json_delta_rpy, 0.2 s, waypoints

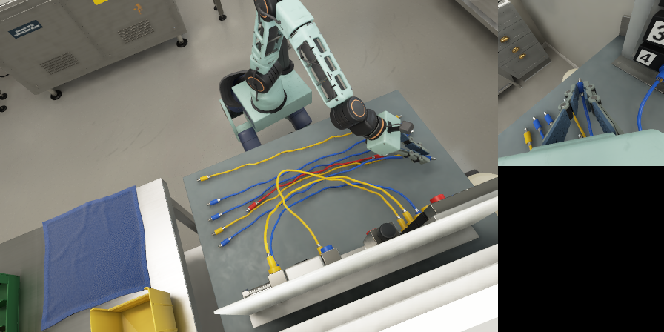R 588 216 87, 48 60 -64, 78 -63 0, 13. Camera 803 -270 934, -47 5 -88, 45 87 -19

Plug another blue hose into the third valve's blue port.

{"arm": {"position": {"x": 3.2, "y": -10.3, "z": 11.0}, "rotation": {"roll": -0.5, "pitch": 0.0, "yaw": -9.0}, "grip": 0.00}}
